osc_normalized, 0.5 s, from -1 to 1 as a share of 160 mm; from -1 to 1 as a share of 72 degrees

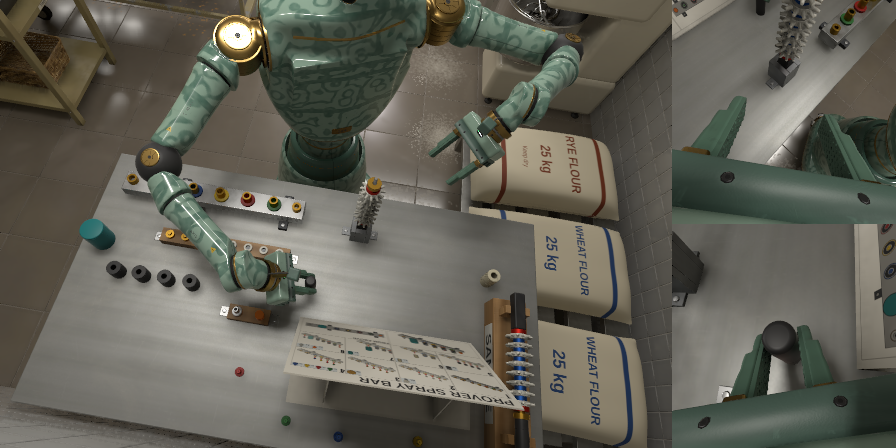R 580 -200 55, 10 70 -71, 99 -15 -1, 26. L 437 147 234, 11 -70 -70, -99 -15 -1, 70. Base. Camera 850 -275 1029, -38 17 -91, 27 96 6

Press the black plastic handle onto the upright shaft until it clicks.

[-0.101, 0.121, 0.492, 0.000, 0.000, 0.000, 0.98, 0.000, 0.000, 0.000, 0.000, 0.000, 0.000, -0.27, 0.000, 0.000, 0.000]
